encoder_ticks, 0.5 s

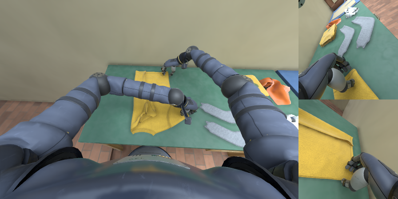R joints 71 19 -75 42 107 -60 -62, 682 -103 834, 1 5 -100, 30 95 5, 30, tips 15 24 125, 21 69 125, 4 69 125, -12 70 121, -28 72 109. L joints 69 2 -96 99 48 -53 34, 366 -200 835, 0 -3 -100, -31 95 -3, 29, tips 15 -25 124, 21 -69 125, 4 -69 125, -13 -70 122, -28 -72 110. Torso joints 672. Base. Head 3 58. Camera 119 3 1369, 53 3 -85, 5 -100 0
2854,2262,1192,2526,3262,1369,1340,30,15,24,125,21,69,125,4,69,125,-12,70,121,-28,72,109,2835,2075,951,3180,2595,1448,2438,29,15,-25,124,21,-69,125,4,-69,125,-13,-70,122,-28,-72,110,672,0,0,2048,2082,2709

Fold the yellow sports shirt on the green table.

2837,2246,1199,2493,3261,1377,1311,30,15,24,125,21,69,125,4,70,126,-12,70,121,-27,72,109,2820,2076,932,3164,2574,1473,2440,29,15,-25,124,21,-69,125,4,-69,125,-12,-70,122,-27,-72,110,672,0,0,2048,2080,2709
